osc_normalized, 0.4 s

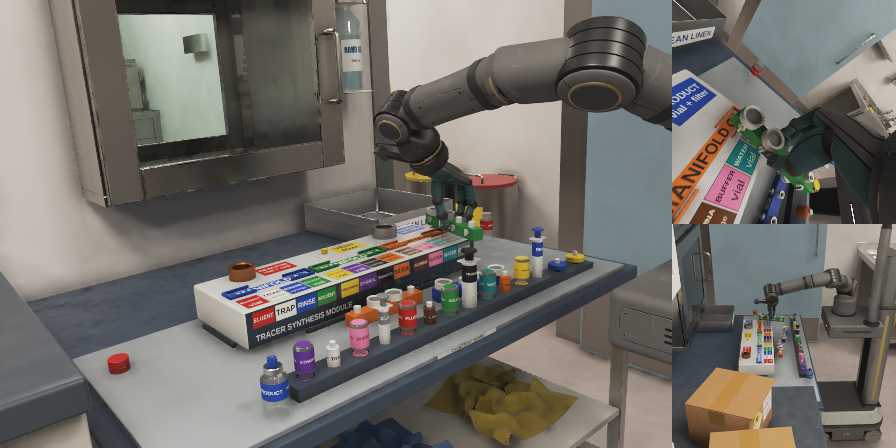R 487 119 888, 0 0 -100, -20 -98 0, 14, tips 13 26 104, 19 53 105, 6 53 105. Base. Camera -174 867 1145, 77 -58 -25, -61 -79 -7

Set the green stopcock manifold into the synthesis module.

[0.038, 0.191, 0.002, -0.003, -0.011, 0.442, 1.00, 0.000, 0.000, 0.000, 0.000, 0.000, 0.000, 0.000, 0.000, 0.000, 0.000, 0.000, 0.000]
